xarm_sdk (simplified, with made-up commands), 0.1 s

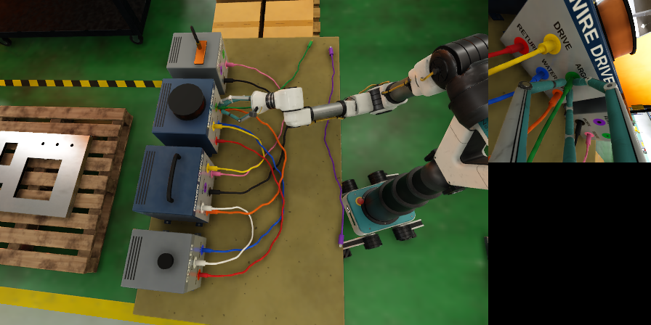R 621 -507 117, 84 -40 -38, -18 -85 49, 15, tips 0 -15 199, 12 7 199, -11 6 199. Base. Camera 580 96 1089, 2 -34 -94, -96 27 -12
arm.set_servo_cartesian([620.6, -507.3, 117.0, 127.5, -51.9, 33.5])
arm.set_gripper_position(72)
arm.move_thumb(0.0, -14.6, 199.0)
arm.move_index(11.8, 7.0, 199.3)
arm.move_middle(-11.5, 6.4, 199.2)
base.move(0.0, 0.0, 0.0)

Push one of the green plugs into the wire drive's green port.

arm.set_servo_cartesian([621.0, -507.6, 117.1, 127.4, -52.0, 33.6])
arm.set_gripper_position(68)
arm.move_thumb(0.0, -12.3, 199.6)
arm.move_index(11.5, 6.8, 199.5)
arm.move_middle(-11.0, 6.5, 199.6)
base.move(0.1, 0.0, 0.0)
